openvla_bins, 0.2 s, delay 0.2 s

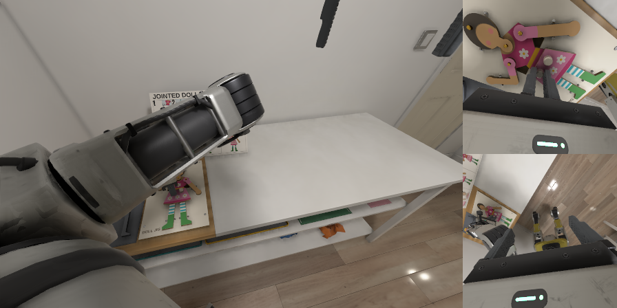R 174 -136 193, 0 76 65, 87 32 -37, 110. L -213 130 594, 0 76 65, 46 58 -67, 15. Base. Head 29 41. Camera 1309, 0 -76 -65

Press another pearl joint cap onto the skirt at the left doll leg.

128 128 128 128 128 128 255 128 127 129 128 129 129 69 128 128 128 128 128
